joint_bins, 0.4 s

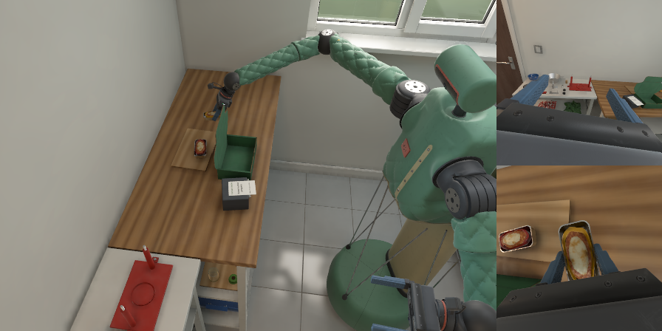R joints 89 71 -102 90 85 -48 23, 856 -606 78, 48 10 -87, -1 -99 -12, 54. L joints -5 46 56 137 -96 66 -8, 508 554 455, 94 -32 -7, -33 -94 -11, 110. Torso joints 701. Base. Camera 835 856 1274, -7 -67 -73, -100 10 0

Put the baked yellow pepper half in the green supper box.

138 159 130 172 101 107 160 120 128 128 127 128 127 128 128 255 128 128 128 128
